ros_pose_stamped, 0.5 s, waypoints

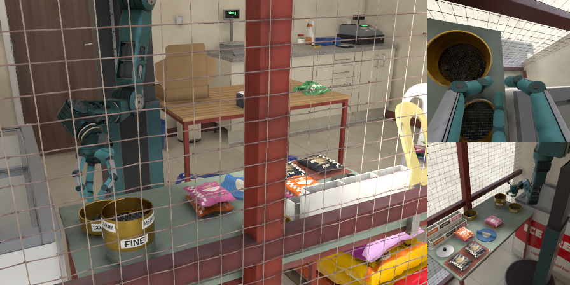R 471 -288 967, 57 -28 -77, -50 -87 -5, 26, tips 0 -21 152, 18 11 152, -18 10 153. Camera 1514 -489 1449, -84 44 -32, 47 88 -1
pose: {position: {x: 0.4714, y: -0.2881, z: 0.9671}, orientation: {x: 0.906, y: -0.251, z: 0.335, w: 0.063}}
gripper: {position: 0.0257}
thumb: {thumb_x: 0.0000, thumb_y: -0.0213, thumb_z: 0.1523}
index: {index_x: 0.0185, index_y: 0.0107, index_z: 0.1524}
middle: {middle_x: -0.0181, middle_y: 0.0105, middle_z: 0.1527}

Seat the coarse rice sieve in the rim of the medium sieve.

pose: {position: {x: 0.3346, y: -0.2979, z: 0.9074}, orientation: {x: 0.886, y: -0.312, z: 0.323, w: 0.115}}
gripper: {position: 0.0253}
thumb: {thumb_x: 0.0000, thumb_y: -0.0214, thumb_z: 0.1528}
index: {index_x: 0.0179, index_y: 0.0104, index_z: 0.1525}
middle: {middle_x: -0.0182, middle_y: 0.0106, middle_z: 0.1527}
